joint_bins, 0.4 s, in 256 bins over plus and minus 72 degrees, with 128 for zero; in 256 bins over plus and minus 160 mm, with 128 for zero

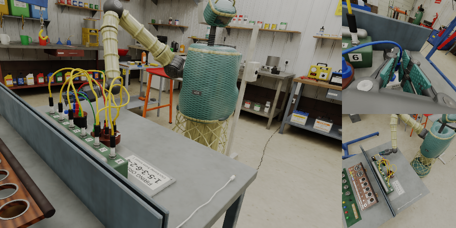R joints 142 36 6 125 -153 -77 144, 743 -492 121, 73 -64 -25, -66 -75 0, 10. Torso joints 533. Base. Camera 1484 376 467, -87 -36 -34, -42 90 11

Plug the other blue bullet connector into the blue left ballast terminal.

128 128 128 128 128 128 128 1 128 128 128 128
